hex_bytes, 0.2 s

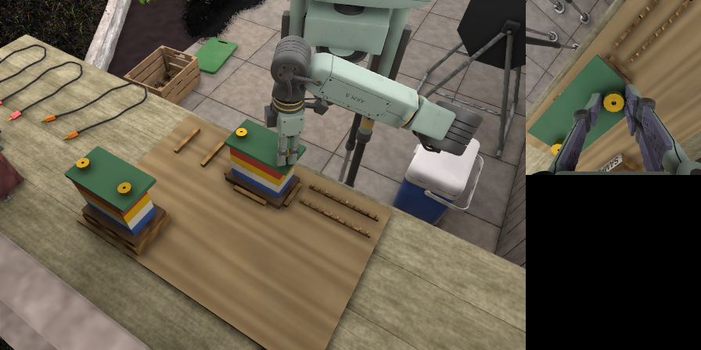R 52 647 563, 0 100 0, 19 0 -98, 34. Base. Camera 824, 0 80 61, 100 0 0

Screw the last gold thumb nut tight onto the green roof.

8008007FC8027F52F7B75800800800
